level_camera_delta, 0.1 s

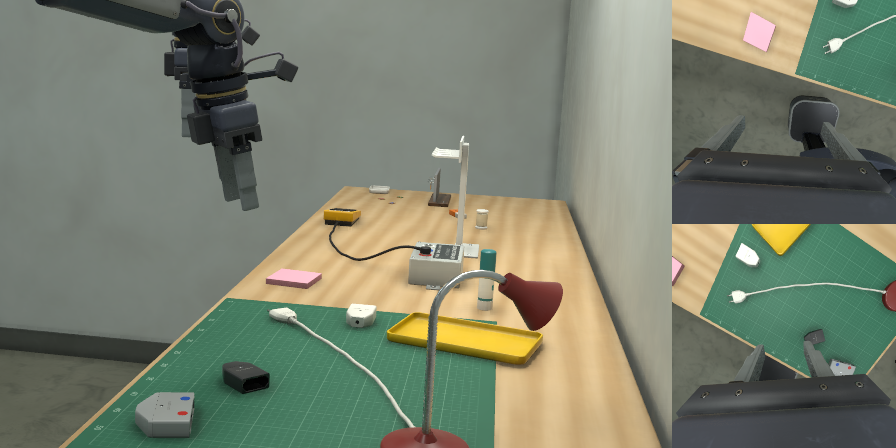R -114 204 1167, 18 98 9, 43 1 -90, 56. L -220 150 1479, 0 100 0, 3 0 -100, 110. Camera 422, 1 20 98, 100 -4 0

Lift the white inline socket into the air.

R536528527506478490500 L500500500
